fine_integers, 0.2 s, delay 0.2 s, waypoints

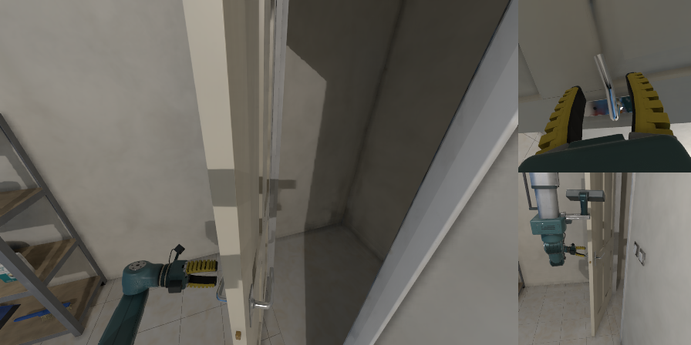R 187 473 1024, 98 -16 -14, 14 -3 99, 60. Base. Camera 226 88 1575, 25 86 -45, 96 -28 0
18708,47316,102379,14018,11788,10318,5987,0,0,0

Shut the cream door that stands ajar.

22456,46721,101939,13973,11780,10377,452,8,-4,0
